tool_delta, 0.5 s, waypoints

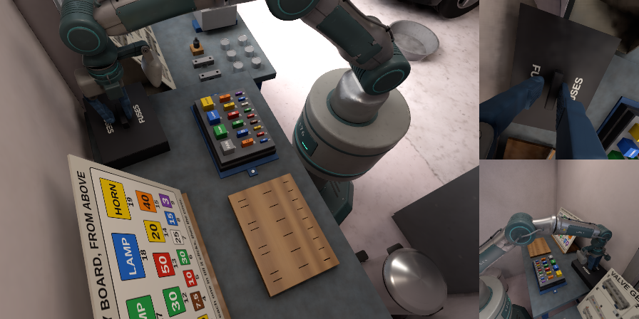R -251 593 451, 0 100 0, 89 -1 45, 28. Camera 1524, 6 88 48, 100 -7 0

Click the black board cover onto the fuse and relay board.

R500498507501500500479
